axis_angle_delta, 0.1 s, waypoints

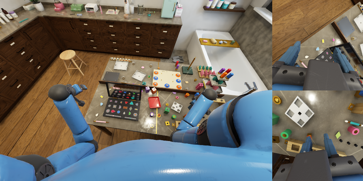R 323 -508 127, 6 -5 -100, 22 -97 6, 36. L 505 302 305, 55 11 -83, 41 -90 15, 94. Base. Camera 98 -12 864, 53 -10 -84, -18 -98 0

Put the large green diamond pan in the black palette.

right position: -4.0 -10.5 -3.0; rotation: 0.13 0.21 0.97 17.4
left position: 0.0 0.0 0.1
base: 0.0 0.0 0.0
